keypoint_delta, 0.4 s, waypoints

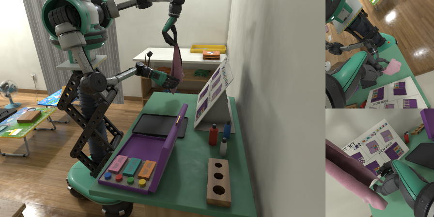R 66 420 1221, 82 41 40, 44 0 -90, 36, tips 15 21 124, 21 72 125, 4 72 125, -13 73 122, -27 75 109. L 61 214 1252, 42 91 -2, 91 -42 -8, 0, tips 9 -42 124, 20 -47 124, 4 -53 127, -13 -47 122, -27 -49 110. Base. Camera 1358, -1 45 90, 100 2 0

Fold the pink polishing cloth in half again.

R500500500507500487494500513t500506500i500491500m500491500r500491500l500491500 L500500500t508482494i499508497m501509496r500500500l500500500 B500500500
